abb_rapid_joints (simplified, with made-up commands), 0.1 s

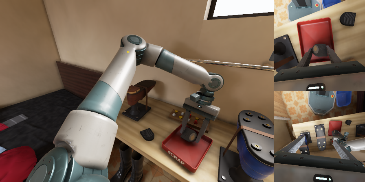R joints 153 -3 -128 60 -20 100 -134, 521 33 1170, 0 0 -100, 0 100 0, 128. L joints -55 143 50 104 127 -76 55, 530 235 795, -24 -2 -97, -11 99 1, 62. Torso joints 454. Base. Head 54 26. Camera 108 76 1211, 53 73 -44, 81 -59 0
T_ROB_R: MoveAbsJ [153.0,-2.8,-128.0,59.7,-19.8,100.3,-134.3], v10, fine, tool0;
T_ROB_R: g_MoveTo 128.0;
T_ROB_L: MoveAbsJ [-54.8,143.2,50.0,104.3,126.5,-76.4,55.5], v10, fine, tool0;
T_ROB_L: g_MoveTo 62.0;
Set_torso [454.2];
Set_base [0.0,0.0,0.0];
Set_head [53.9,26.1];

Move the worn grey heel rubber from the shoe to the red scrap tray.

T_ROB_R: MoveAbsJ [153.0,-2.8,-128.0,59.5,-19.8,100.4,-134.4], v10, fine, tool0;
T_ROB_L: MoveAbsJ [-54.8,142.9,50.0,104.7,126.2,-75.8,55.5], v20, fine, tool0;
T_ROB_L: g_MoveTo 78.1;
